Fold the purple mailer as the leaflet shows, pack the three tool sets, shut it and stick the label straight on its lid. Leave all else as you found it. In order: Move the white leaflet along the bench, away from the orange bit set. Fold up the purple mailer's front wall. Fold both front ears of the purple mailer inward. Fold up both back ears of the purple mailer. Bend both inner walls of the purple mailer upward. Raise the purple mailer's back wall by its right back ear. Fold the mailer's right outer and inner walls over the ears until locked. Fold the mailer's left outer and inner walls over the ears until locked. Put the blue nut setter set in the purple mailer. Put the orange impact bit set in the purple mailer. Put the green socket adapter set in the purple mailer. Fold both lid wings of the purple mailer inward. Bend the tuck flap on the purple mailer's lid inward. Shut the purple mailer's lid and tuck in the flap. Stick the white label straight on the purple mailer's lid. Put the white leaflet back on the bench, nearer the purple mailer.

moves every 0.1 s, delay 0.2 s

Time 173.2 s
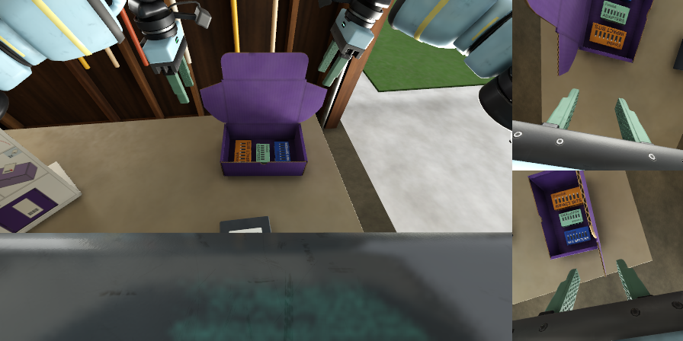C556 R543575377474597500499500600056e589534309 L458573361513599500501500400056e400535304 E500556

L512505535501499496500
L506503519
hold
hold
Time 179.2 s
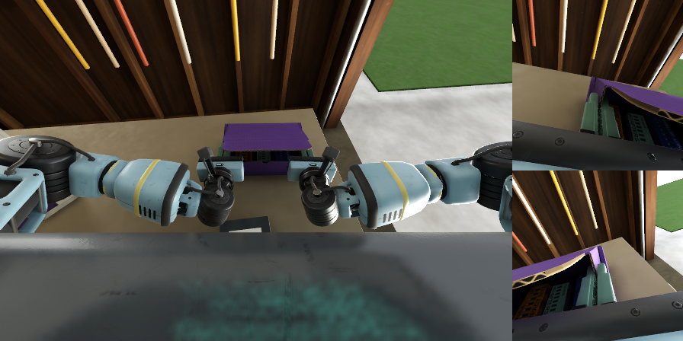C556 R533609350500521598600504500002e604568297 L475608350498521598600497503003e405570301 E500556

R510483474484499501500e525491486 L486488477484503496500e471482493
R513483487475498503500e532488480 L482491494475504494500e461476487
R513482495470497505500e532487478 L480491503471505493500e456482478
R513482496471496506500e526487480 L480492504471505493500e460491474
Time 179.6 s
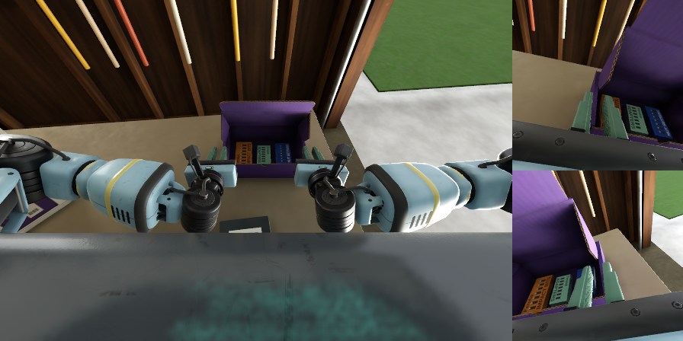C556 R535603341498537593600506500016e609566294 L472604342502537593600492500017e398567299 E500556

R513480495472496506500e520489484 L480491504472504493500e467495476
R509478493473494504500e512491490 L480491506473505492500e475497479
R503478491474491503500e505494497 L480493509472505491500e482500482
R496475489477487502500e499494503 L480495513472506490500e490506488
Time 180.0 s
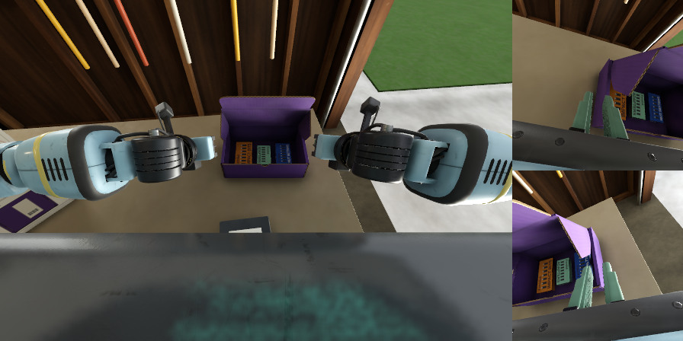C556 R541595339490572569599513501016e621560285 L464600343514571569598481499017e382562289 E500556

R485473485483479500500e494491509 L481500520473509487500e498511494
R476472483488472499500 L482504526474511485500e505509502
R474474483492471499500 L486503527478510484500
R476477485493474498500 L491502525481509486500
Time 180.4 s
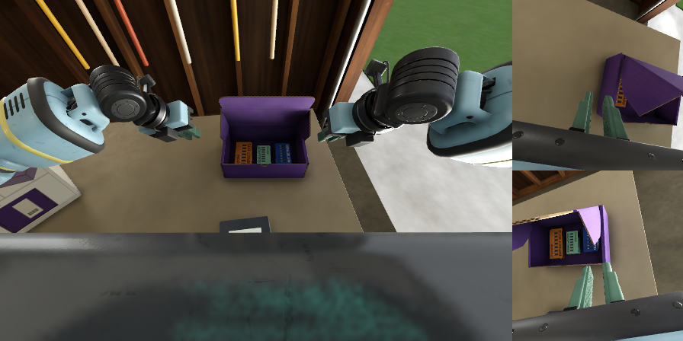C556 R538585333476588541596516522016e621557286 L455599350535587534593463499017e377564283 E500556

R478480485494476498500 L494502523482508488500
R476477485493474499500 L502503526486506493500
R470474484491468498500 L516507533494503501500
R468477491499466497500 L528508538499501507500
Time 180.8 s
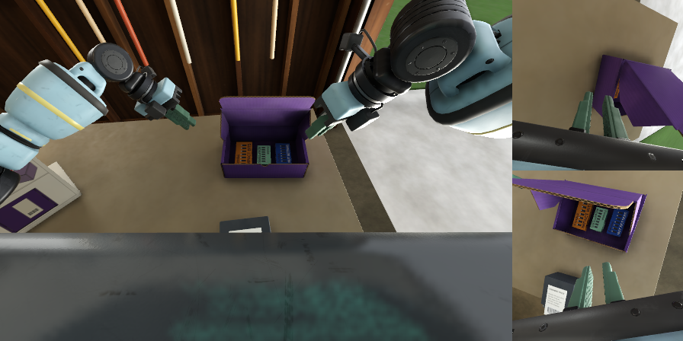C556 R528575327467592520582517555016e615552293 L451599361555583504583445500017e384565290 E500556

R469487503515470499500 L534508538500500510500
R470495514526475501500 L535511533501499510500
R471500520530477501500 L535517527502499508500
R469501524531478502500e491503505 L531528520501499506500
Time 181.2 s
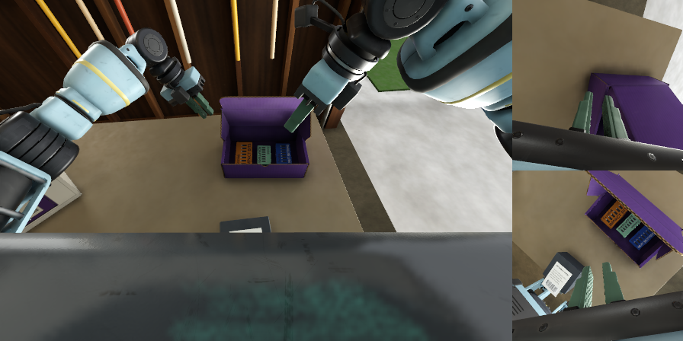C556 R514567325464593512549508587016e603548302 L464603376549587499587451500017e406561304 E500556

R468502525531478502500 L526539509501499504500
R468501525533477502500 L519537502
R467500524533477502500 L508521500
R473499519527481502500
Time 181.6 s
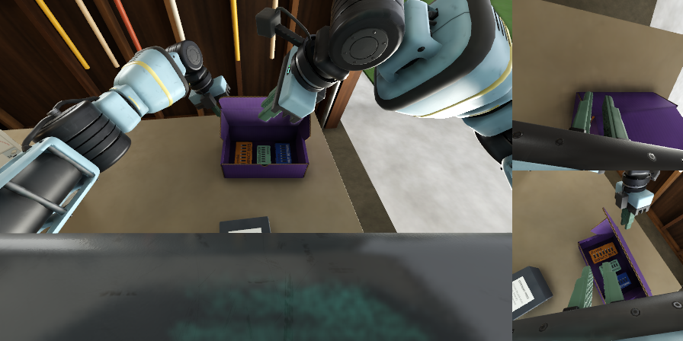C556 R501567335454581537518468593016e598550304 L476616382543590500590457501017e428560309 E500556

R487500509514490501500
R497501503 L500500500
hold
hold
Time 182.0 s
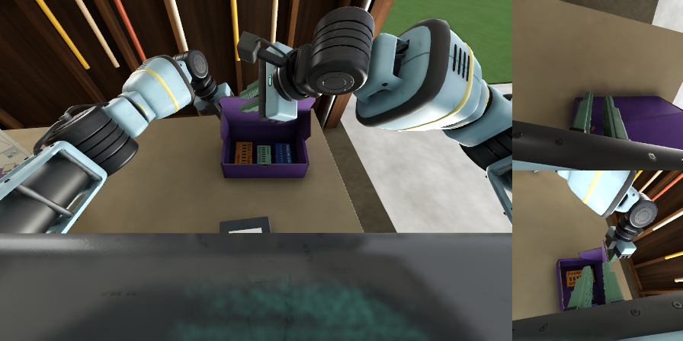C556 R492567341443567548499441581016e596554305 L478618382543591500591457501017e430563309 E500556

hold
R500497503497500501524 L503505496500500500514
R500495506494500501500 L506509492
R496500508495500500500 L505509490
R492508508 L504506489e487505497
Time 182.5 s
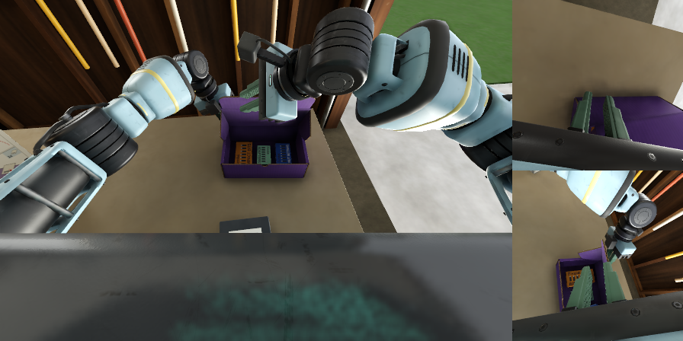C556 R492567342442567547499443582026e596554305 L478619382542591501591458501026e430563309 E500556

R488515509 L502503492
R485517511 L501501497
R484520512
R486519512
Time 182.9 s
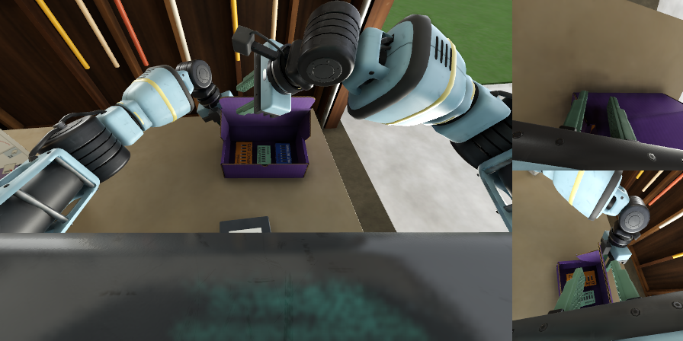C556 R489569345442569544499446584040e592555306 L480622378542591501591458501031e425566308 E500556

R491511507
hold
hold
hold
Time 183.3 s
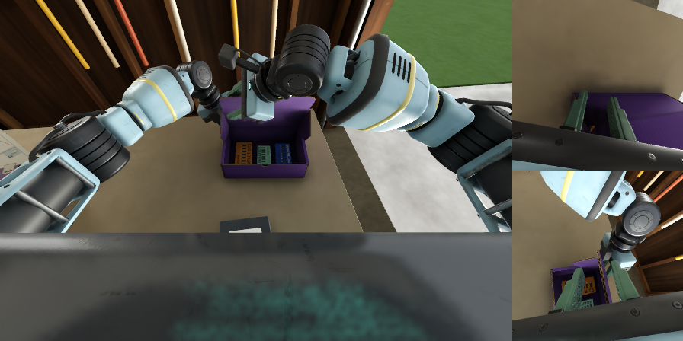C556 R483576350442569543499446584040e587558307 L480622378542591500591458501031e425566307 E500556

R501500500500500500460
hold
R500500500
hold
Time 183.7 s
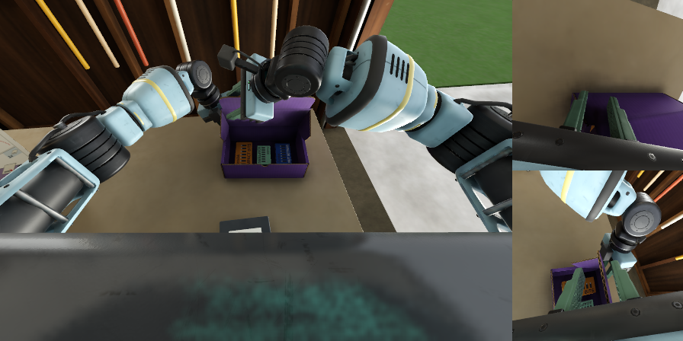C556 R483577350442569544499446584035e587558307 L480622378542591500591458501031e425566307 E500556

hold
hold
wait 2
R500505498514501500500
R500509496529501500500
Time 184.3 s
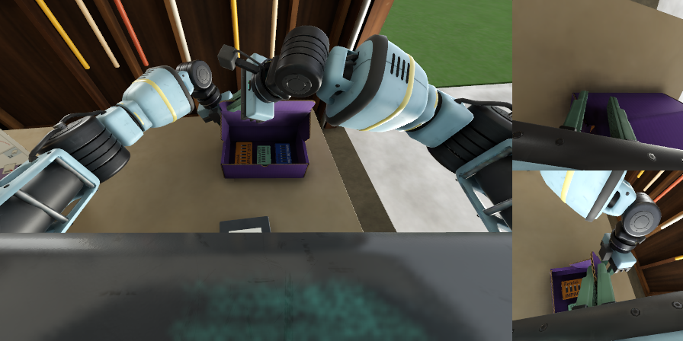C556 R483576350442569544499446584002e587558307 L480622378542591500591458501031e425566307 E500556

R501511496534501500500
R501511498534501500500
R501511501533501500500
R501511502533501500500
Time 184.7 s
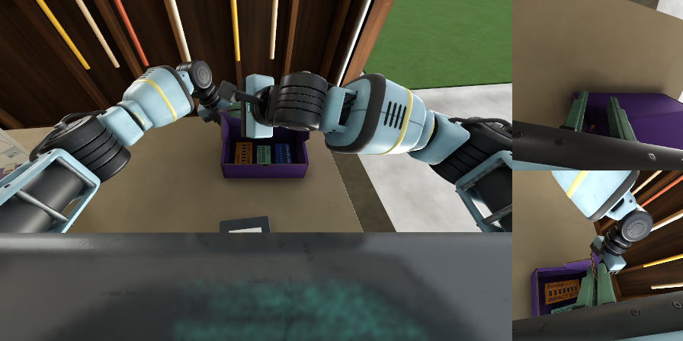C556 R483578348442551564500422562002e590565305 L480622378542591501591458501030e425566308 E500556

R501512503532500499500
R501512504531500499500
R501512504529501499500
R501512505528501499500
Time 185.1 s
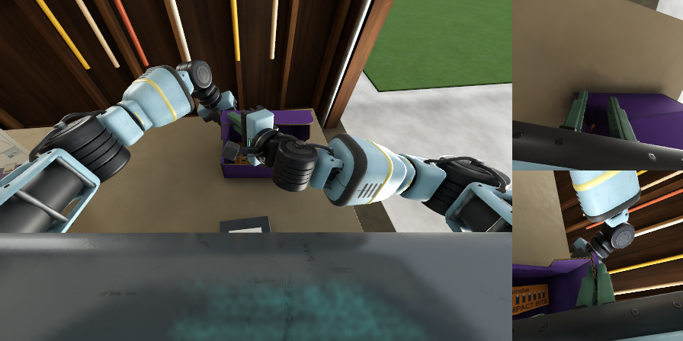C556 R483581346442514580500402517003e591581297 L480622378542591501591458501031e425566308 E500556

R501511507526501499500e495520486
R502511508526502499500e493507497
R502511508526502499500e490502503
R502512507526502499500e487503504
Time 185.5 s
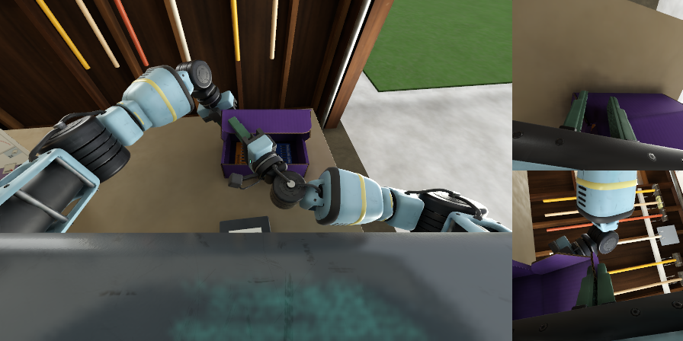C556 R483584346442478578501404473003e590594288 L480622378542591501591458501031e425566308 E500556

Re492503501
R502503502491502499500
R502500498475502499500
R501501494471501500500e511500495
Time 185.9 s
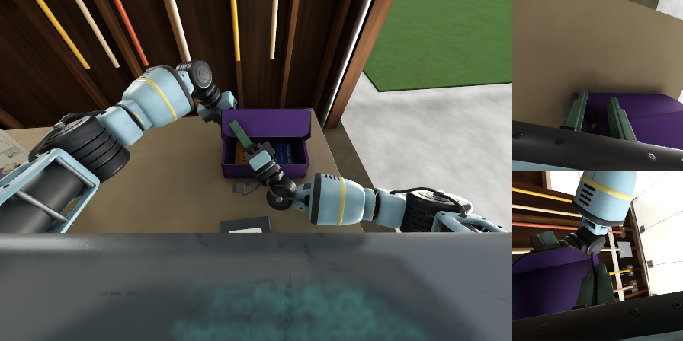C556 R483586347442452565502419441003e586594290 L480622378542591501591458501031e425566308 E500556

R501503491471501500500e508495501
R501504490471500500500e506490506
R501506492477500500500
R501506497488500500500
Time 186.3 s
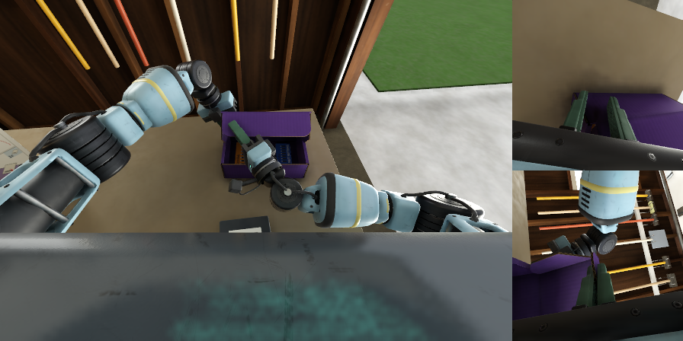C556 R483585345442476578500404470002e590594288 L480622378542591501591458501031e425566308 E500556

R501505501
hold
hold
R513505485498500499540
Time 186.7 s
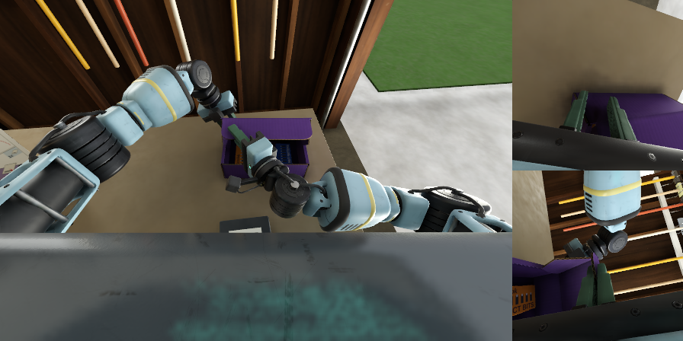C556 R483585341442495581501400494002e591592289 L480622378542591501591458501031e425566308 E500556

R524505468497502499540
R526497466492505500540
R518490476486510500539
R507484495478516500500e471498518
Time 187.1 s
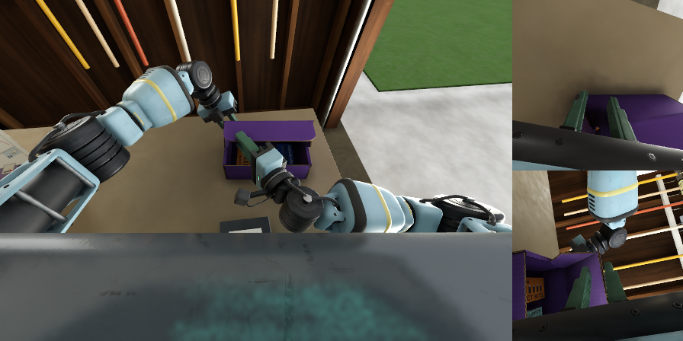C556 R489587333444498583500400498028e596593285 L480622378542591500591458501031e425566307 E500556

R498480508471520500500e446494531
R494476513467521500500
R493478511467521499500
R494483508471516498500
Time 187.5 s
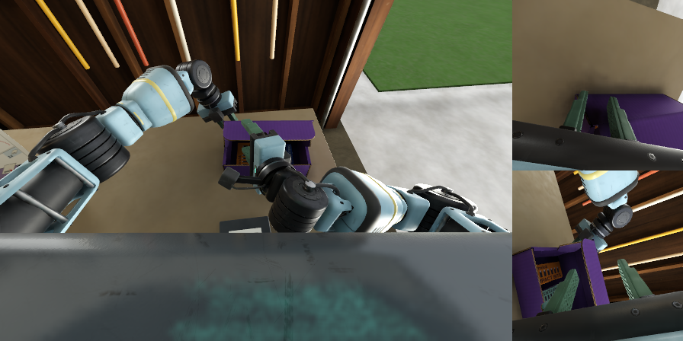C556 R492579332465528589504405532060e586593291 L480622378542591501591458501031e425566307 E500556

R494488506476511497500e461472521
R495492506478508497500e486447530
R494494510475505493500e493435530
R492498514468500489500e487442521
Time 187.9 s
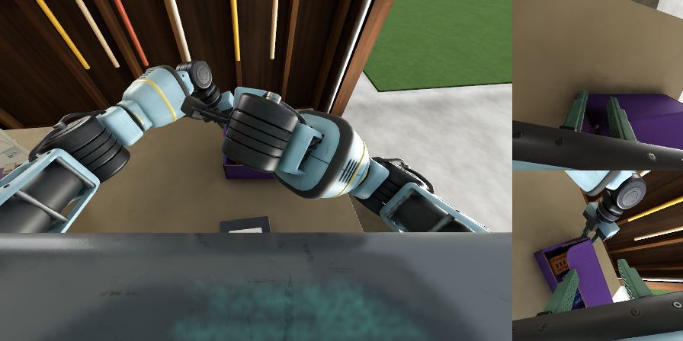C556 R490574335483560578511423562060e562585301 L480622378542591501591458501031e425566308 E500556

R490501516467497490500e483453513
R490505519471497491500e483459509
R494504515482498494500e488472505
R498502507492499498500
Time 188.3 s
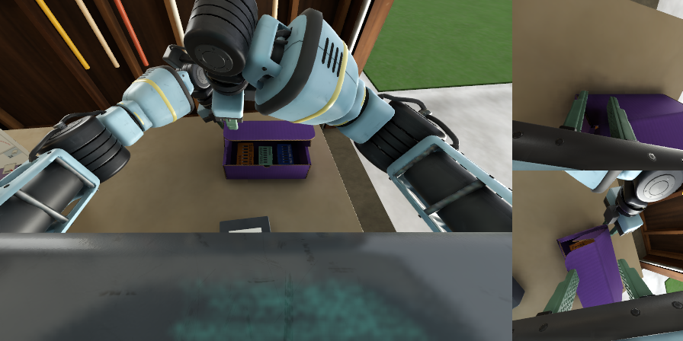C556 R487573341496588546504454589060e556560311 L480622378542591501591458501031e425566308 E500556

hold
hold
hold
hold
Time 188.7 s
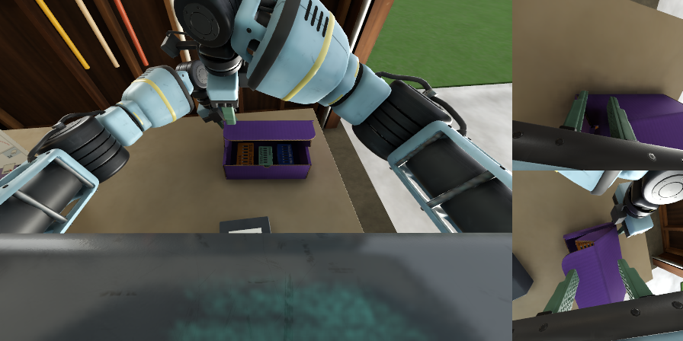C556 R485573345500595531500469595060e553553312 L480622378542591501591458501031e425566307 E500556

R500501501
R500501501
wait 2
R500509499499500500500e505499500 L503500497
R500517497498499500500e508499500 L505500495
R501520497497499500500e509499501
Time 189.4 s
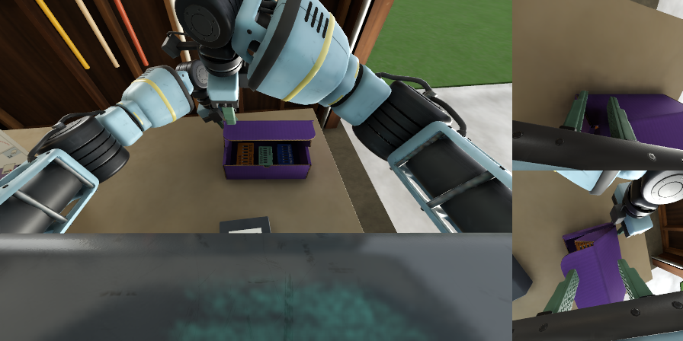C556 R485574345500595531501469595060e553553312 L480622378542591501591458501031e425566307 E500556

R500520496497499500500e509498501 L502501498
R501520496497500500500e508497501
R500519496497500501500e507497500
R500521495497499500500e505503500
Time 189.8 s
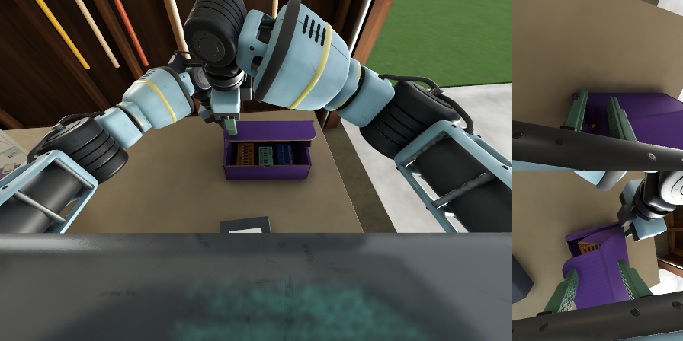C556 R485582344500596527499473596060e556552312 L481622376542591500591458501031e424567307 E500556

R500521495497499500500
R501521495497500500500
R501519496498500500500
R501518500496500500500
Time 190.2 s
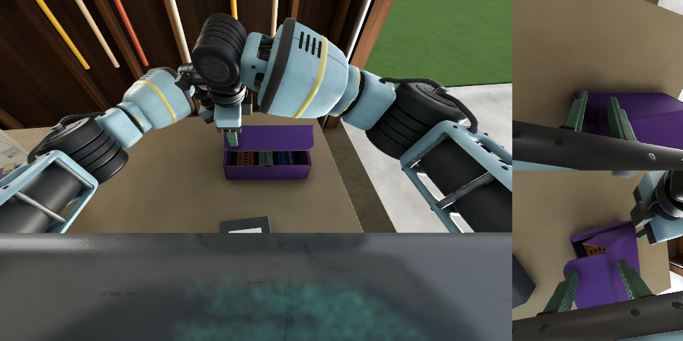C556 R485590342500597523498477597060e558553312 L481622376542591501591458501031e424567307 E500556

R500516506494500500500
R500512513492500500500
R500509516491500500500
R500507517490500500500
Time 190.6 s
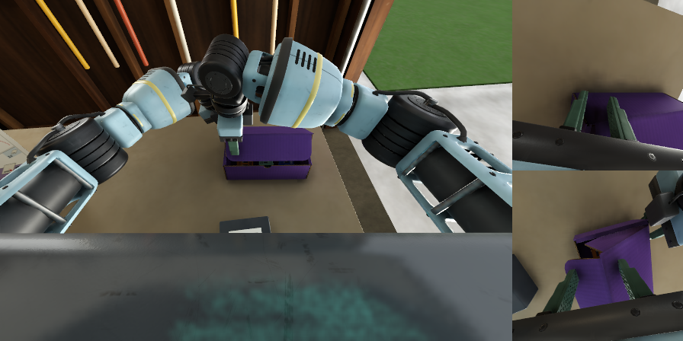C556 R485597341500598518499482598060e558557312 L481622376542591501591458501031e424567307 E500556

R500507515492500500500
R500511508502500500500
R500516499513500500500
R501518495517500500500
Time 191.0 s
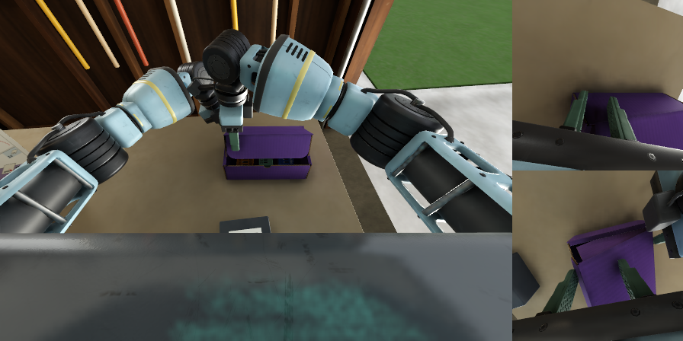C556 R485600347500600503499497600061e552557311 L481622376542591501591458501031e424567307 E500556

R501518495518501500500
R501516494517501500500
R501513492516500500500
R500507494511500500500
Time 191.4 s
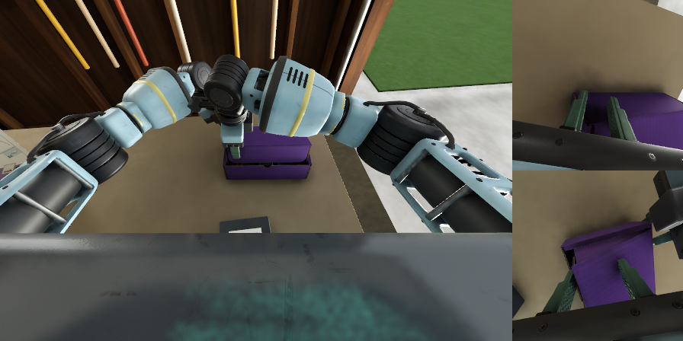C556 R485606346500598519499481598061e558562311 L481622376542591501591458501031e424567307 E500556

R500503497
hold
hold
R500503497499500500539
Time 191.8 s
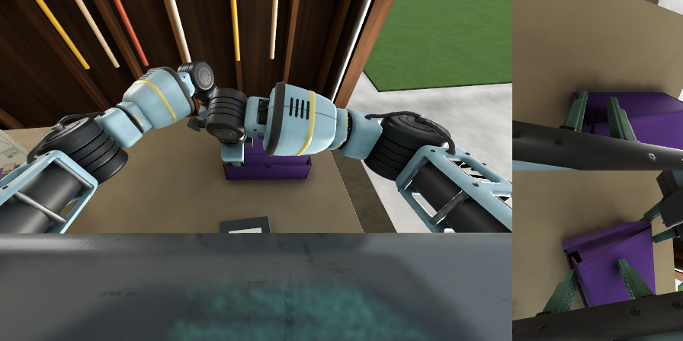C556 R485610343499593538499462593061e561564310 L481622376542591500591458501031e424567307 E500556

R500505493498500500500
R500506491497500500500
R500506491497500500500
R500507491494500500500
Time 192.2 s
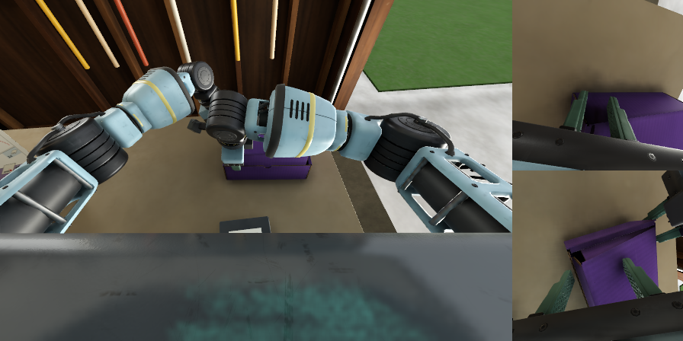C556 R485612341499593536499464593081e561565310 L481622376542591500591458501031e424567307 E500556

R500511490490500500500e498502499
R499514490488500500500
R499514492488500500500
R500510494492500500500
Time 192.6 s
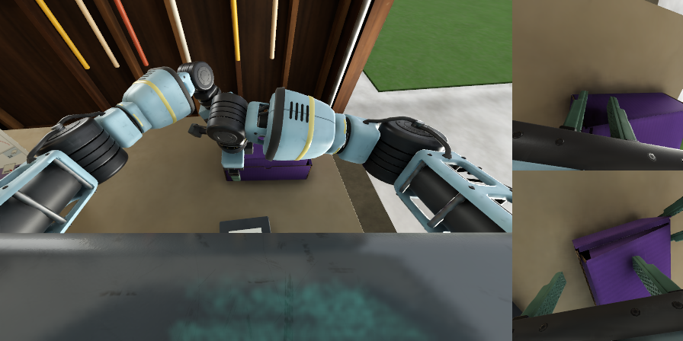C556 R485614338500595531499469595100e561567309 L481622376542591500591458501031e424567307 E500556

R500502497
R500490498498499500500
R500479499
R500481500
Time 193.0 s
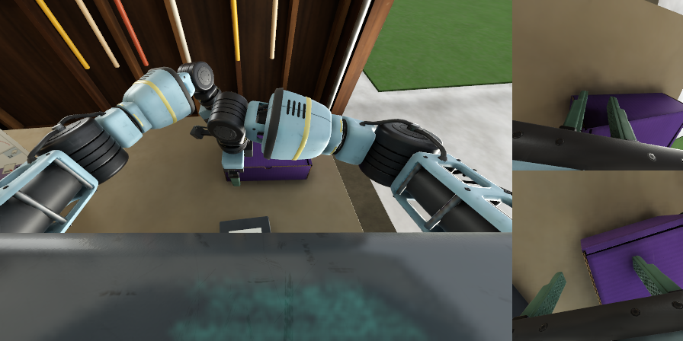C556 R485618336500598519499481598101e560568309 L481622376542591500591458501031e424567307 E500556

R500493500
hold
hold
R521490500503500500500 L491482504
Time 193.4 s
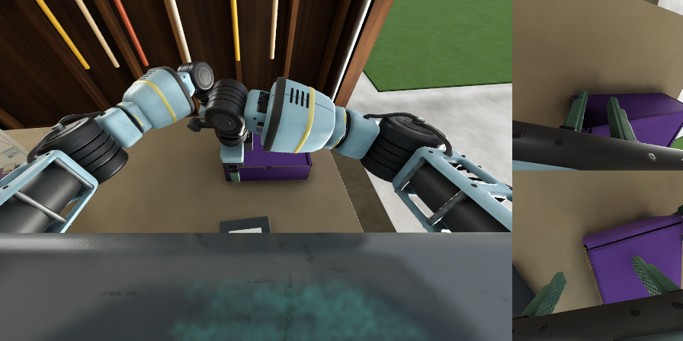C556 R485612335500598518498482598100e560565310 L481622376542591501591458501031e424567307 E500556

R542481500506500500500 L482464506
R552476500507500500500 L477455500500499502500
R551477499507500500500 L475462488499499504500
R550476500507500500500 L473468477500500507500
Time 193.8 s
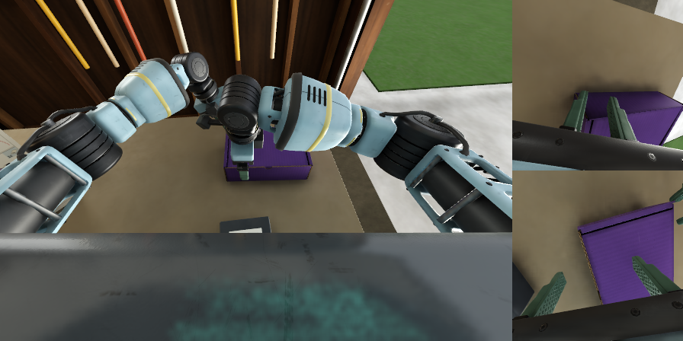C556 R494608335500598522498478598100e569564309 L478614378542591501591458501031e421563308 E500556

R550476500507500500500 L473474469500500510500
R550476500507501500500e548485484 L474477464499500511500e464486489
R552476500507501500500e548483481 L475477462499500511500
R550476499507500500500 L482479460499500511500
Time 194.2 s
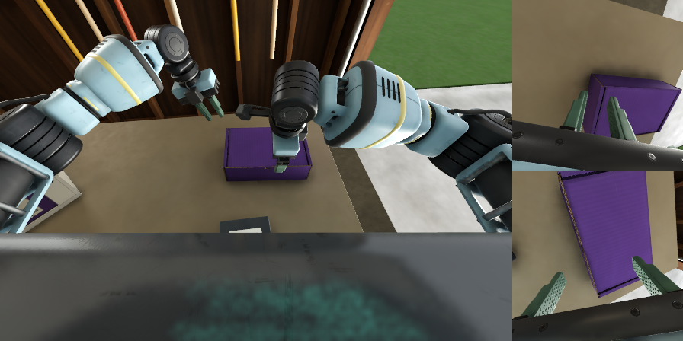C556 R515597335499595532498468595100e590560306 L467600369533594501594467501031e407558305 E500556

R547479499506500499500 L489481457499500511500
R530486500 L500481455499500510500
R510496500501500500500 L509483455499500510500
L515485456499500510500e505486504
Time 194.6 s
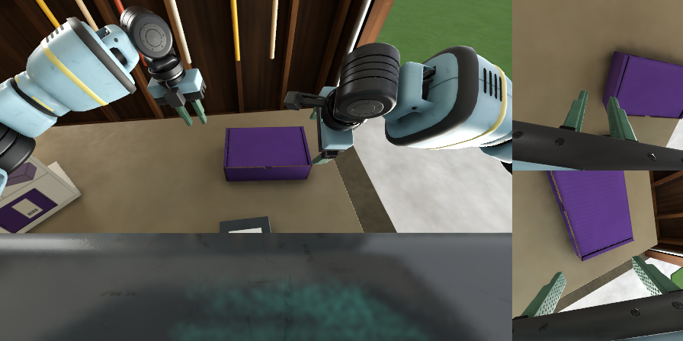C556 R537587335499591542499458591100e610554296 L458591352517599501599483501031e394553300 E500556

L516486460499500509500e507477506
L511491474499500506500e505480505
L505499490e503492502
hold
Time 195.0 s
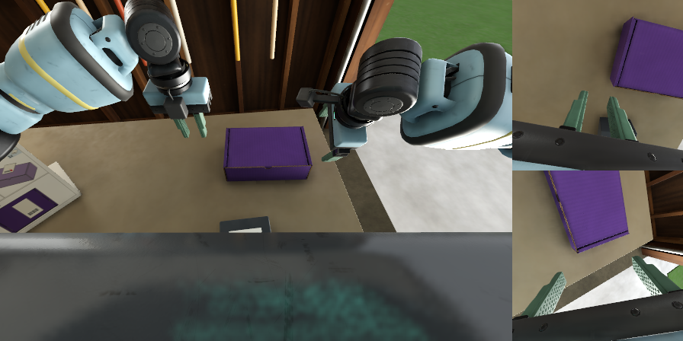C556 R539586335499590543499457590100e613553295 L463584333502600501600498501031e394546301 E500556

hold
hold
hold
R500499500 L501499500
